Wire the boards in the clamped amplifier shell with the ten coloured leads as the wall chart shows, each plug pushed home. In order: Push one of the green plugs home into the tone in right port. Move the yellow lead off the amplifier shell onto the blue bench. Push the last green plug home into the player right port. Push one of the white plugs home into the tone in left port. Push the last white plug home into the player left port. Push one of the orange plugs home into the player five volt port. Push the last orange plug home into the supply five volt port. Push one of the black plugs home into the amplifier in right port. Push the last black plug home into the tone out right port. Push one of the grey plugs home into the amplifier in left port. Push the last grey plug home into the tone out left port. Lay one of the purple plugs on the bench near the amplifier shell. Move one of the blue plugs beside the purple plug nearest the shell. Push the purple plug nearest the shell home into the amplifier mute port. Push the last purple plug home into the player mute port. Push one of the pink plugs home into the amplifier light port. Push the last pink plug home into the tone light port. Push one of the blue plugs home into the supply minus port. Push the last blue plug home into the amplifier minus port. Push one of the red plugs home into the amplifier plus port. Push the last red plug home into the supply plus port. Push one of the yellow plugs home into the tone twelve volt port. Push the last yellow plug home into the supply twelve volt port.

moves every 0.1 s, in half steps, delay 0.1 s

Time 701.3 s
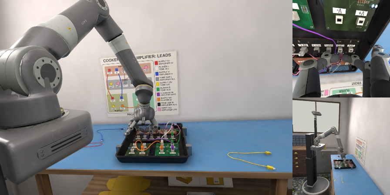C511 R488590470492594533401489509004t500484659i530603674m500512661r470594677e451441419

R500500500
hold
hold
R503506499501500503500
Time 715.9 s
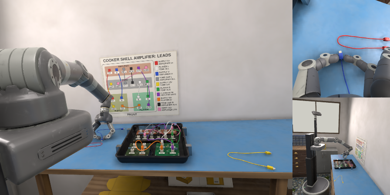C511 R418605485494582443401490495013t500481658i530623658m500517660r470622659e415500439

R500502500
hold
Rr500503497
hold
Rr500504496
Rt500504500m500496500
Rm500495500r500503497
Rt500504500m500495500
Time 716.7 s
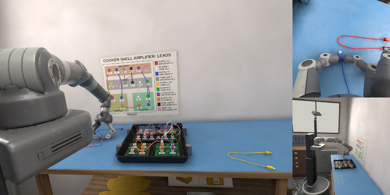C511 R418605485494582443401490495012t500482658i530623658m500517660r470622659e414500439

Rt500499500m500499500
Rt500501499i500500499m500497498r500502498
Rt500503498i500497503m500493496r500498502
Rt500502499i500495504m500496498r500496504
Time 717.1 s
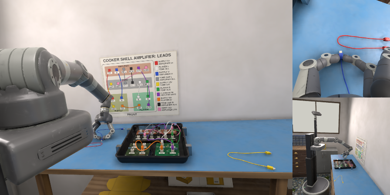C511 R418605485494582443401490495007t500484658i530623659m500514660r470622660e414500439

Rt500503499i500496503
Rm500497499r500496503
R501498498i500496503r500496503
R501492498i500496503m500496499r500495504
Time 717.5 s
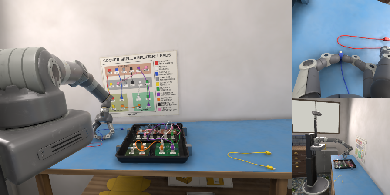C511 R418605485494582443401489495005t500484658i530617664m500513659r470620661e415500439

R500480500t500503498i500496503m500495498r500494505
R500470500t500504498i500496503m500494497r500493505
R500468500i500494504m500495497r500494504
R500476500t500503499m500496498r500497502
